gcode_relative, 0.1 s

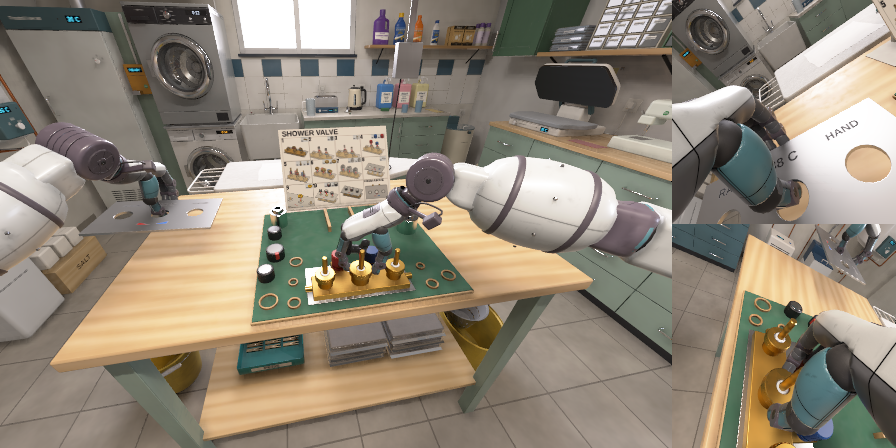R 659 -149 77, -1 0 -100, 36 93 -1, 27, tips 21 25 153, 22 92 155, 9 54 88. L 924 345 143, 19 0 -98, -98 0 -19, 50, tips 22 -23 153, 30 -93 155, 6 -94 155. Base. Head -10 33. Camera 239 -16 478, 83 -14 -55, -17 -99 0

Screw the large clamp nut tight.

T1 G91 G1 X-0.8 Y-0.2 Z0.0 A0.2 B-0.2 C-7.9 S12.3
T1 M100 (thumb) 0.0 -1.9 0.0
T1 M100 (index) 0.5 1.1 0.1
T1 M100 (middle) 0.0 0.3 -2.3
T2 G91 G1 X0.0 Y0.0 Z0.0 A0.0 B0.0 C0.0 S35.1
